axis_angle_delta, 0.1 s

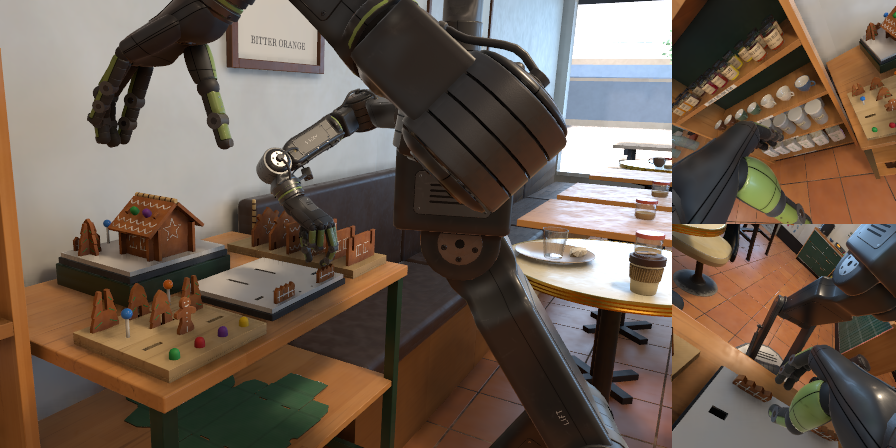R 298 -228 882, -1 0 -100, -94 34 1, 27, tips 15 26 125, 24 68 126, 6 67 125, -10 40 65, -22 39 59. L 305 399 1188, 0 0 -100, -100 0 0, 96, tips 15 12 123, 21 -106 124, 4 -106 125, -13 -107 122, -28 -104 102. Base. Camera 11 958 1236, 20 -95 -22, -98 -21 2

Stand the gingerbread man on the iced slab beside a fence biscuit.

right position: 2.9 5.6 1.5; rotation: 0.89 -0.46 0.01 2.4; gripper: 2.7; thumb: 0.0 -0.1 0.0; index: 0.0 0.0 0.0; middle: 0.0 0.0 0.0; ring: 0.0 0.0 0.1; little: 0.0 0.0 -0.1
left position: 0.1 0.1 0.0; rotation: -0.81 0.59 -0.03 0.1
base: 0.0 0.0 0.0
